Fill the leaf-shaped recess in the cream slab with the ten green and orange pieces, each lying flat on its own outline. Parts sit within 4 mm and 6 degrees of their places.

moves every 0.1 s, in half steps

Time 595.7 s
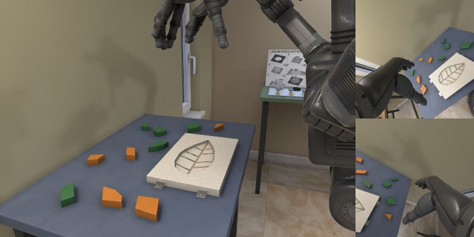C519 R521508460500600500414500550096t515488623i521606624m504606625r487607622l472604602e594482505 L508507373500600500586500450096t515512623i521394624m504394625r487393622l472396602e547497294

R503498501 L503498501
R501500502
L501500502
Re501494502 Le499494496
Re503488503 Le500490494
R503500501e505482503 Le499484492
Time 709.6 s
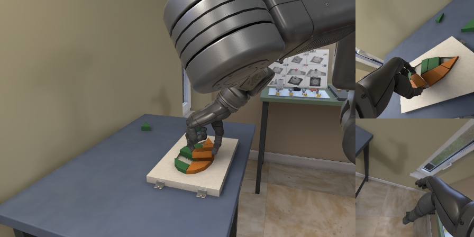C519 R600535534500600500424500564096t515488623i521606624m504606625r487607622l472604602e695505510 L514573394498600501596502473026t515482625i515427625m506455563r490457556l478458551e512503316

L499504498
L499508498
L499508496501500502500
L497510499
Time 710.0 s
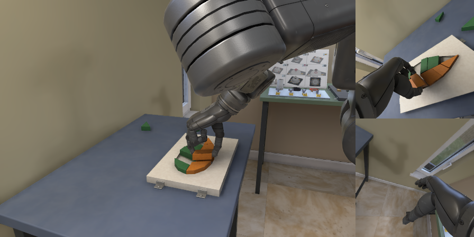C519 R600535534500600500424500564096t515488623i521606624m504606625r487607622l472604602e695505510 L514574394497600501596503473026t515482625i515427625m506455563r490457556l478458551e512504316

L497510499
L498512501
L498510501
L500510500
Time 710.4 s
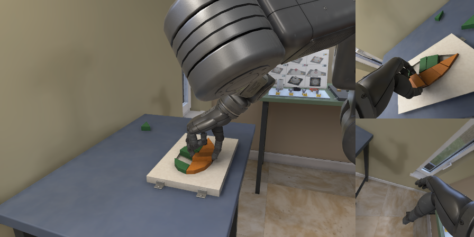C519 R600535534500600500424500564096t515488623i521606624m504606625r487607622l472604602e695505510 L514577394497600501596503473026t515482625i515427625m506455563r490457556l478458551e512505316

L499510498
L499512498
L497512499
L500510500
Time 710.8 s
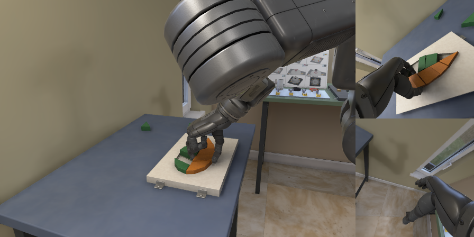C519 R600535534500600500424500564096t515488623i521606624m504606625r487607622l472604602e695505510 L514579394497600501596503473026t515482625i515427625m506455563r490457556l478458551e512506316

hold
hold
hold
L498500501
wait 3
Lt502493499i501507499
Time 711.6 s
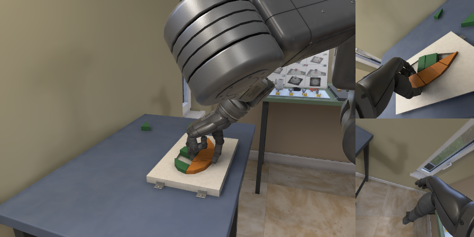C519 R600535534500600500424500564096t515488623i521606624m504606625r487607622l472604602e695505510 L515579394497600501596503473026t514482625i515427626m506455563r490457556l478458551e512506317

Lt500498500i500502500
Lt500501500i500499500
Lt500502500i500499500
Lt500502500i500498500
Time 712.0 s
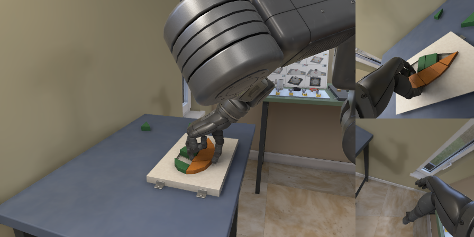C519 R600535534500600500424500564096t515488623i521606624m504606625r487607622l472604602e695505510 L515579394497600501596503473028t514484625i515425626m506455563r490457556l478458551e512506317

L499500498t500503500i500498500
Lt500507500i500493500m500501503r500501502l500501501
Lt501507500i500495500m500501506r501504503l501503503
Lr500501505l500501504
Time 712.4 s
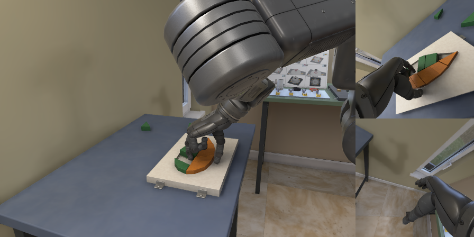C519 R600535534500600500424500564096t515488623i521606624m504606625r487607622l472604602e695505510 L515579394497600501596503473036t514489625i515419626m506456567r490459558l478460553e512506317

Lm500500506r500501503l501501503
L492496502m500500506r500499505l500500502
L476486512t501501500r500501505l500500503
L465474522500498500500t501499500m500500503r500501505l500500503
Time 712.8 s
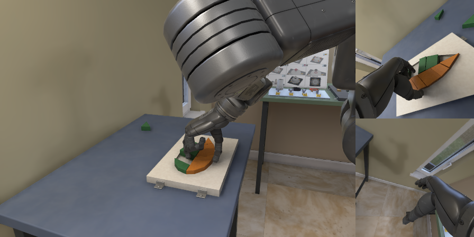C519 R600535534500600500424500564096t515488623i521606624m504606625r487607622l472604602e695505510 L512577395497600501596503473038t515491625i515419626m506457573r490459564l478460556e512506317

L465468528500496500500t500497500
L474470531500494500500l501500502
L491482530500492500500
L493492538500490500500
